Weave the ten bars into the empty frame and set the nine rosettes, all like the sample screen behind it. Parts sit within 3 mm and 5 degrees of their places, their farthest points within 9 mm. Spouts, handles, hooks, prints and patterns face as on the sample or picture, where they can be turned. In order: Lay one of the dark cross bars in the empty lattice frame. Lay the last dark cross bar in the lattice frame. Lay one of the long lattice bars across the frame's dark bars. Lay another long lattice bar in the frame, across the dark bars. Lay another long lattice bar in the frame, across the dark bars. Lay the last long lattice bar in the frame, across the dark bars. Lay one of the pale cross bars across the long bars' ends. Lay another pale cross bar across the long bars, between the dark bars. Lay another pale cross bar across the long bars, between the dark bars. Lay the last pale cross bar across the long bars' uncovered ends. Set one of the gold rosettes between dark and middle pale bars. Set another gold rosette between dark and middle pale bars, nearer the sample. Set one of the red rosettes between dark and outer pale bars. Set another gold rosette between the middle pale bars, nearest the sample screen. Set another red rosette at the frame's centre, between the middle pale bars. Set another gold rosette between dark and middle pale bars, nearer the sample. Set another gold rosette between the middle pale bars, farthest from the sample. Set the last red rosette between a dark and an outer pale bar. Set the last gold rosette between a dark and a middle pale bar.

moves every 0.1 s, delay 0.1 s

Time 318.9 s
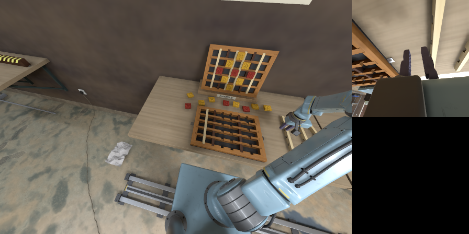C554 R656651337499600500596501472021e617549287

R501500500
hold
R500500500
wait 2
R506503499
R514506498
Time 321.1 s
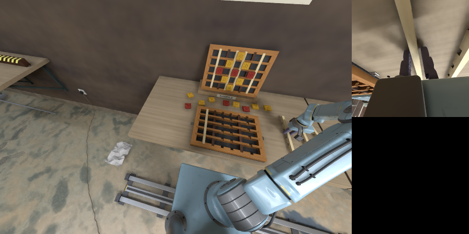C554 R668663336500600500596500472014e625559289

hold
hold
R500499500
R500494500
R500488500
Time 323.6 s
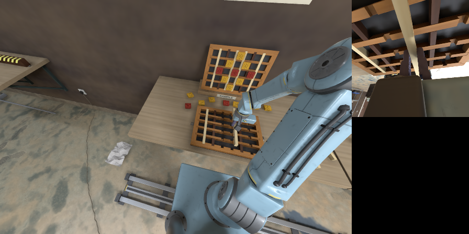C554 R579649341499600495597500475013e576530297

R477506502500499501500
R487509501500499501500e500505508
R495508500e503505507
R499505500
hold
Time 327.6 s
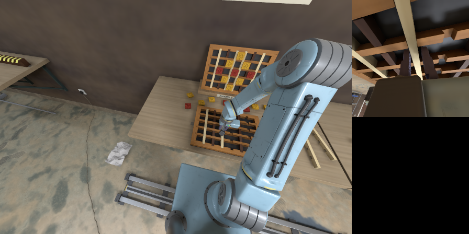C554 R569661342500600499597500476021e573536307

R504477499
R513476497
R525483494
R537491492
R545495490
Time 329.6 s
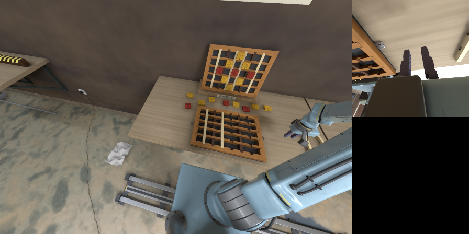C554 R658649322500600499597500476021e618545277

R538504491
R529503493
R520502496
R513501497
R507500499
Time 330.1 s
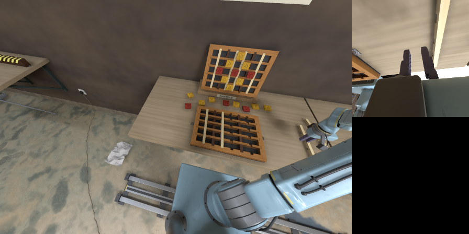C554 R675651318500600500597500476021e625552275

R502500500
R501501500
hold
R500500500
hold
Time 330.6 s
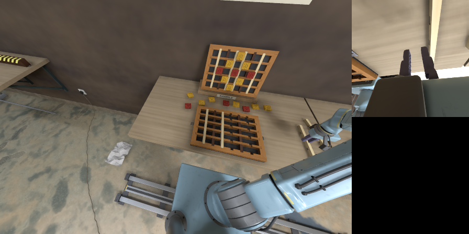C554 R677651318500600500597500476021e626552275

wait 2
R507502499
R515506498
R523511497
R527514498
R519518498
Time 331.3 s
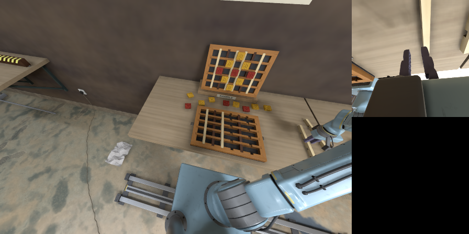C554 R684655317500600500597500476021e631559276

R509520499
R502514500
R500508500
R500504500
hold
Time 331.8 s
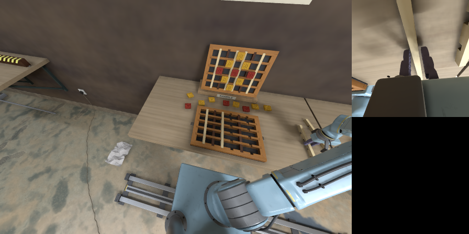C554 R688662317500600500597500476021e634564277

hold
R500500499500500500479
hold
R500500500
hold
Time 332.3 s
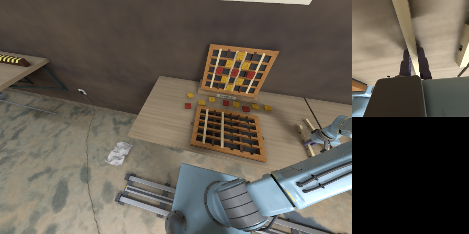C554 R688662317500600500597500476013e634564277

hold
hold
R500499500
R500495500
R499489500
R498478500e494488494
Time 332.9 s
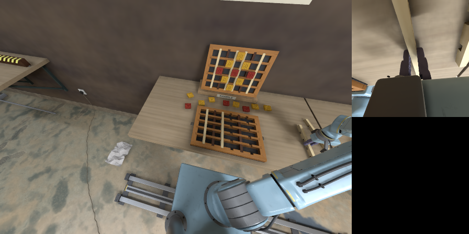C554 R688661317500600500597500476013e633563276

R494471501
R483473503
R470481507
R460488509499500500500
R453493510
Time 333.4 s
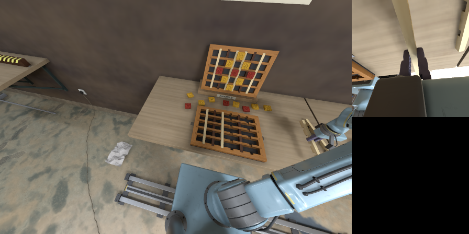C554 R680649319500600500597500476013e627554275

R450496511
R449496510499500501500
R450497510
R451498511
R450498511
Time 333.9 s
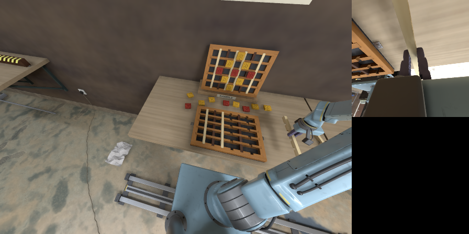C554 R654647324500600498597500476013e613541279

R449498510499500501500e477487506
R449500510e478489507
R450501511e478490509
R450501511499500500500
R450502510
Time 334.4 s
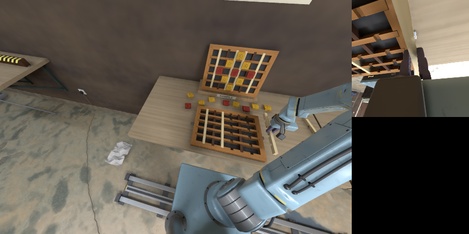C554 R623646330499600497597500475013e597533284

R450503511
R450503511
R451504510499500501500
R453504510
R459504509
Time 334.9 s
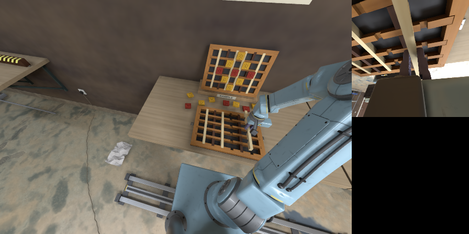C554 R596648335499600495597500475013e585531292

R466504507
R478507504
R489509502
R496508501
R499505500
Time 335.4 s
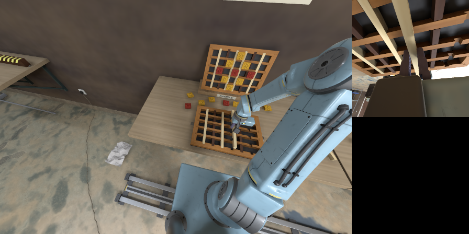C554 R582652338499600495597500475013e580532297

R500502500
hold
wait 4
R500503500499500500500
R501505500
R501506501
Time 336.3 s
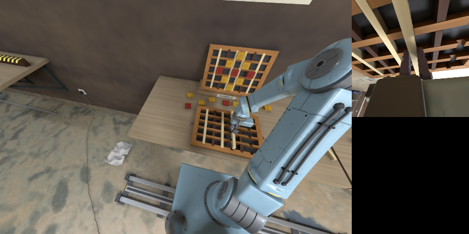C554 R582653338499600494597500475013e581532298

R500505501
R500503501
R500502501
R500504501500500500500
R500507501501500500500
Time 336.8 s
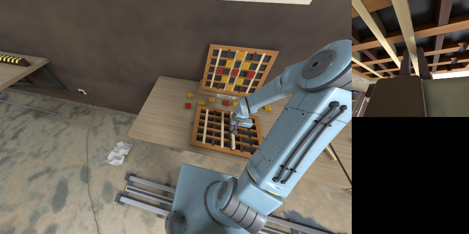C554 R583655339499600495597500475013e581534300

R500509500502500500500
R500510500
R500511500501500500500
R500511500501500500500
R500511500
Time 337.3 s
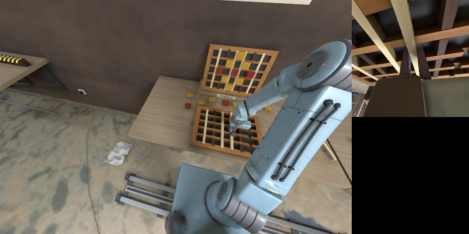C554 R583659339499600498597500475013e581535302

R500511500
R500508500
hold
R500504500500500500500
R500501500
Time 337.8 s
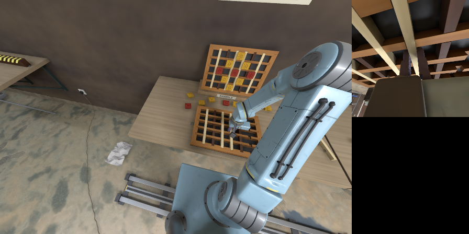C554 R583661339500600499597500475013e581536304

R500500500
hold
hold
R500500500500500500510
R500500500500500500508
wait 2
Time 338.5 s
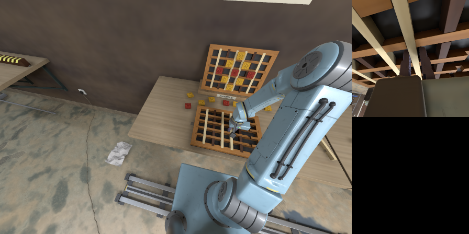C554 R583661339500600499597500475022e581536304

R499500500
R498499500
R498496500
R499491500
R502484500
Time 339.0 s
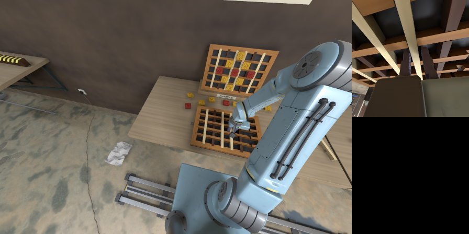C554 R582660339500600499597500475021e580535302

R506476500
R516477498501499500500
R531485497501498500500e518495480
R543492496501498500500
R550496494501498500500
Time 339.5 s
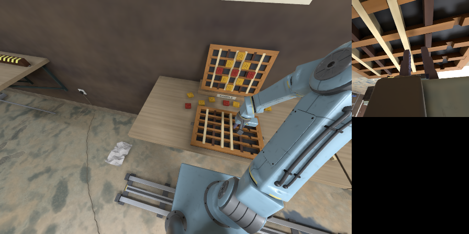C554 R592650338500600500597500477021e586531292

R552496494501498499500
R554496494501497499500
R553497494502497500500
R553498494502498500500
R553498495501498499500
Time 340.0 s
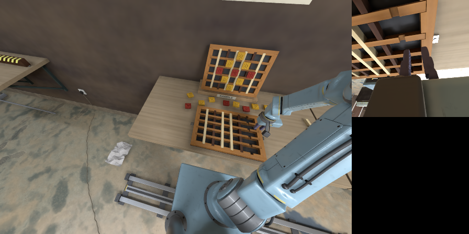C554 R621648335500600503598501482021e601535284

R553499495501498499500
R553500494501498500500
R554501493502498500500
R552501494502497499500
R553502494e528521490
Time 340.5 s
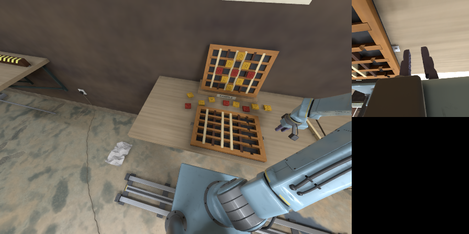C554 R647648332500600505599501486021e613541279

R553503495501498499500
R553504494502498500500
R552504495502498500500
R553504495501497499500
R549504495501498499500
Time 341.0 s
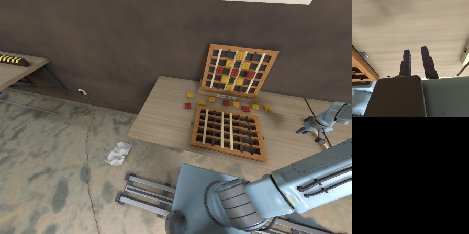C554 R679649329500600508600501491021e630558275

R542504495501498499500
R533503496
R524502498501499500500
R515502499
R508501499
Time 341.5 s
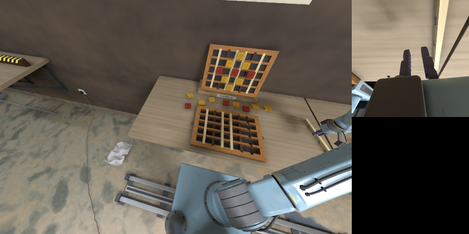C554 R697651327500600510600500494021e637569276

R504500500
hold
hold
hold
hold
hold
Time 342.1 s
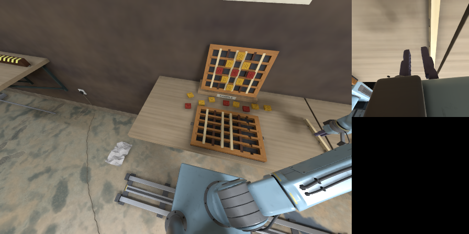C554 R700651327500600510600500494021e638571276

R506502500
R514506501
R523511502
R527515503
R520519502
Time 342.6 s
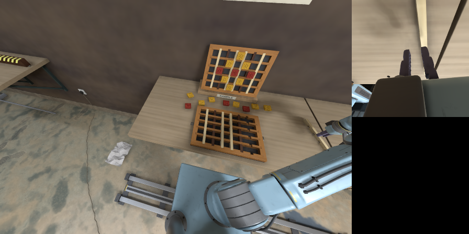C554 R709655328500600510600500494021e642583280

R509520501
R502514500
R500508500
R500504500
hold
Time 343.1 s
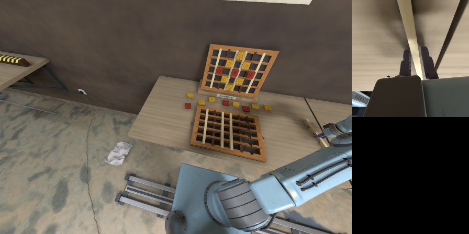C554 R711662328500599510600500494021e644589281

R500501500
R500500500500500499479
hold
hold
hold
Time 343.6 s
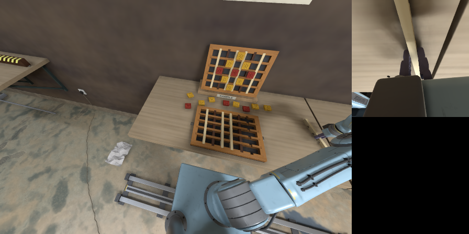C554 R711662328501599510600499494013e644589281

hold
hold
R500499500
R500494500
R499487500
R497477500
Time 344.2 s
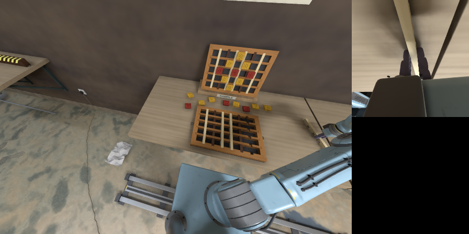C554 R711661328501599510600500494013e643587281

R493470500
R480474501500501501500
R467483502499502501500e486460488
R457489502499502500500e482456488
R452493502500502500500
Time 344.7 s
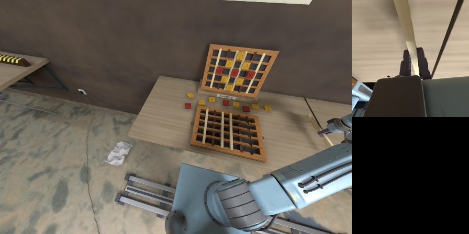C554 R702649328501600509600500492013e639573277

R449495503500503501500
R446496503499503501500
R446497502499502500500
R446498503499502500500
R447499502499503501500
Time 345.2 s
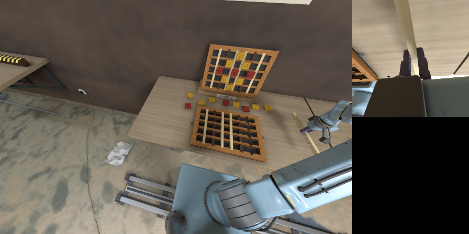C554 R671646329502600508599499487013e622549275

R446500503499503501500
R447500502499503501500
R446501503
R446502503499502500500
R447503503499503500500
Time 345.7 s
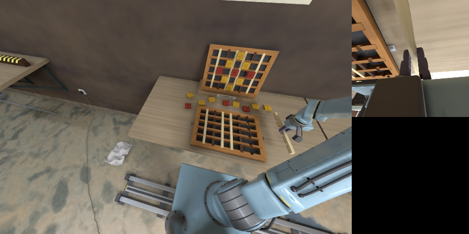C554 R645646330501600507598500482013e610539278

R447504503499503501500e476488508
R448504502499503501500e477490508
R453504502e478491510
R459504502500502500500e480493510
R472507501
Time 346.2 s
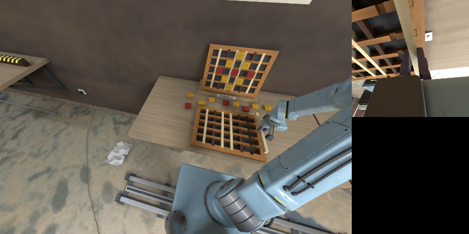C554 R614649332501600505597500477013e595531284

R483509501
R492508501
R498505500
R500503500
R500501500
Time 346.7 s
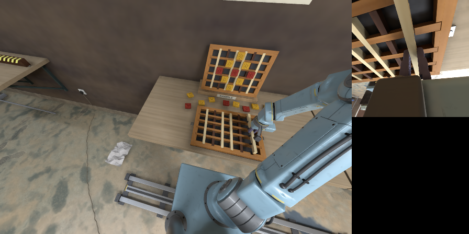C554 R608652332501600505597500476013e593532287

hold
hold
hold
R501503501499500501500
R501506501
R501506501
